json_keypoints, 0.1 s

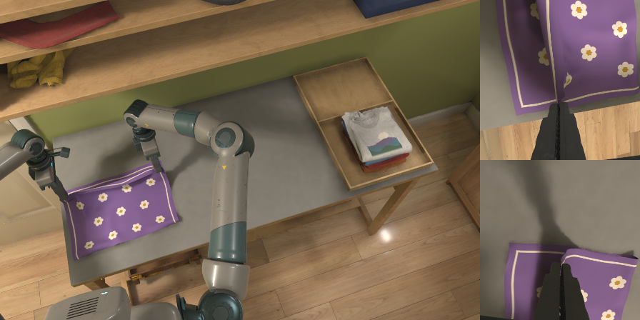R 643 -167 887, -21 -1 -98, -98 -6 21, 3. L 633 159 895, -21 -1 -98, -98 -5 21, 2. Base. Camera -116 -239 2191, 47 -14 -87, -30 -95 -1
{"right": {"points": [668.0, -165.6, 1004.8, 654.0, -166.1, 885.1, 632.0, -167.3, 889.8]}, "left": {"points": [658.0, 161.2, 1011.9, 622.1, 158.9, 896.9, 643.7, 160.1, 892.2]}, "base": [0.0, 0.0, 0.000]}

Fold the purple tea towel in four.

{"right": {"points": [689.1, -162.6, 985.0, 669.1, -164.0, 866.3, 649.8, -165.1, 871.2]}, "left": {"points": [680.5, 162.9, 990.9, 639.5, 160.7, 877.5, 662.8, 162.0, 871.6]}, "base": [0.1, 0.0, 0.000]}
